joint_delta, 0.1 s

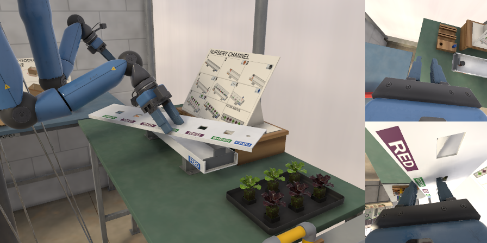R joints -27 6 107 -32 -91 58, 539 -116 1030, 53 -33 -78, 59 80 7, 50. L joints 75 -1 140 31 -108 148, 280 537 1151, 58 27 -76, 42 -91 0, 26. Torso joints 806. Base. Camera 502 -929 1321, 8 94 -33, 100 -9 -2

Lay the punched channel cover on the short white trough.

R439551430458437625490 L501500499501500499500 B500500500
